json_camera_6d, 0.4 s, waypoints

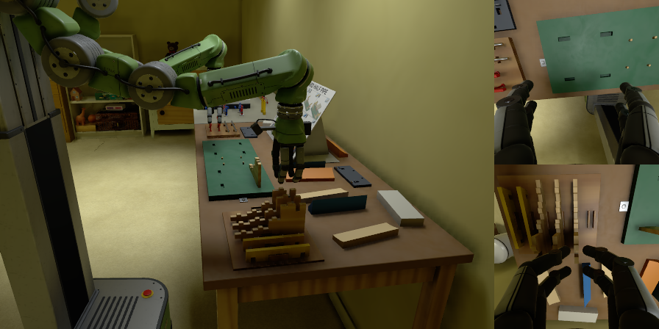R 98 26 865, -1 93 38, -17 -37 91, 18, tips 18 -16 147, 18 17 147, -18 17 147, -18 -17 147. L -123 -193 1364, -1 93 37, 3 37 -93, 126, tips 18 74 147, 18 -74 147, -18 -74 147, -18 74 147. Base. Camera 1259, 0 -93 -37
{"right": {"position": [0.098, 0.026, 0.865], "rotation": [-0.985, 0.057, -0.161, -0.170, -0.375, 0.911], "gripper": 0.018, "thumb": [0.018, -0.016, 0.147], "index": [0.018, 0.017, 0.147], "middle": [-0.018, 0.017, 0.147], "ring": [-0.018, -0.017, 0.147]}, "left": {"position": [-0.123, -0.193, 1.364], "rotation": [1.000, -0.004, 0.030, 0.030, 0.374, -0.927], "gripper": 0.126, "thumb": [0.018, 0.074, 0.147], "index": [0.018, -0.074, 0.147], "middle": [-0.018, -0.074, 0.147], "ring": [-0.018, 0.074, 0.147]}, "base": [0.000, 0.000, 0.000]}

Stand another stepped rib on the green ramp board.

{"right": {"position": [0.099, 0.063, 0.880], "rotation": [-0.987, 0.056, -0.150, -0.160, -0.371, 0.915], "gripper": 0.018, "thumb": [0.018, -0.017, 0.146], "index": [0.018, 0.017, 0.147], "middle": [-0.018, 0.017, 0.146], "ring": [-0.018, -0.017, 0.146]}, "left": {"position": [-0.124, -0.193, 1.364], "rotation": [1.000, -0.004, 0.031, 0.030, 0.374, -0.927], "gripper": 0.126, "thumb": [0.018, 0.074, 0.147], "index": [0.018, -0.074, 0.147], "middle": [-0.018, -0.074, 0.147], "ring": [-0.018, 0.074, 0.147]}, "base": [0.000, 0.000, 0.000]}
